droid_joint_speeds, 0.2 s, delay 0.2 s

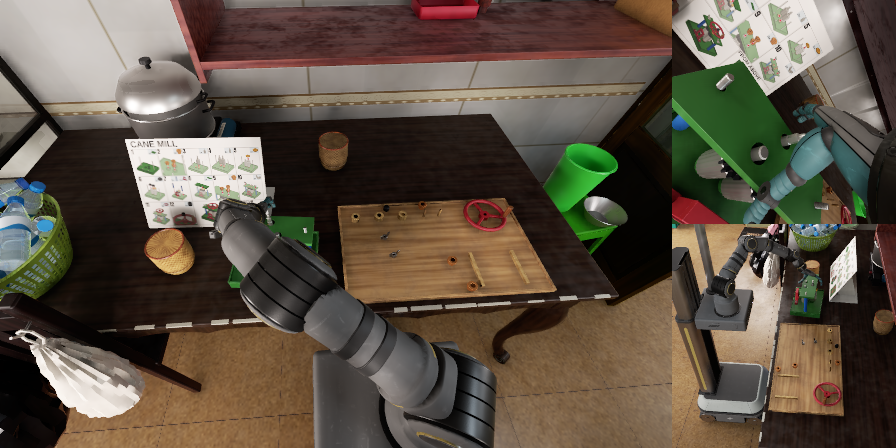R joints -65 52 -30 80 -23 36 67, 516 307 900, 3 -19 -98, 100 -8 4, 81, tips 13 -31 90, 18 109 91, 4 109 92. Torso joints 579. Base. Camera 14 155 1544, 61 -4 -79, -7 -100 0

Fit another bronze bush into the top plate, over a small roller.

[0.03, -0.25, 0.01, 0.00, 0.00, 0.18, -0.18, 0.00, -0.001, 0.005, 0.002, 0.000, -0.036, 0.020, 0.000, -0.041, 0.016, 0.000, 0.000, 0.000, 0.00]
